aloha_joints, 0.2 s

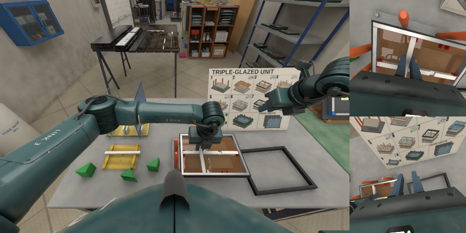R joints 86 81 -78 127 -109 74 48, 448 -328 250, 53 1 -85, 1 -100 -1, 22. L joints 76 -3 -93 87 -110 87 90, 390 -106 91, 11 0 -99, 0 -100 0, 11. Torso joints 467. Base. Head 0 45. Camera 111 0 548, 71 0 -71, 0 -100 0
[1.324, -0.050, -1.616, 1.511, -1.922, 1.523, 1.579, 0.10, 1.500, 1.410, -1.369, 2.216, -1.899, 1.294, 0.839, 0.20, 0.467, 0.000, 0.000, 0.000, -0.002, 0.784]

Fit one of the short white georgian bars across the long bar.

[1.324, -0.050, -1.616, 1.511, -1.922, 1.523, 1.579, 0.20, 1.500, 1.410, -1.369, 2.216, -1.899, 1.294, 0.839, 0.20, 0.467, 0.000, 0.000, 0.000, -0.001, 0.783]
